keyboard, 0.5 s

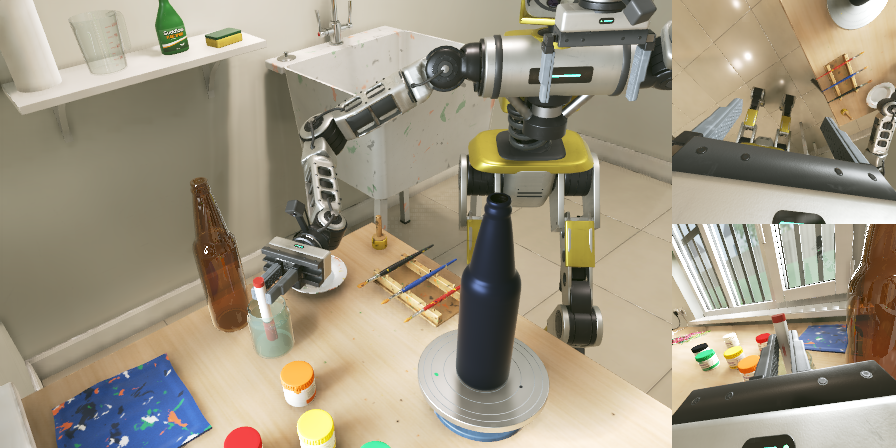R -157 562 662, -46 -6 -89, -89 -3 46, 16. L 344 314 774, 0 100 0, -99 0 14, 110. Camera 1430, -4 55 83, 100 8 0

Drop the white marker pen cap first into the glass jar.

R> a1 f4 s1 z28
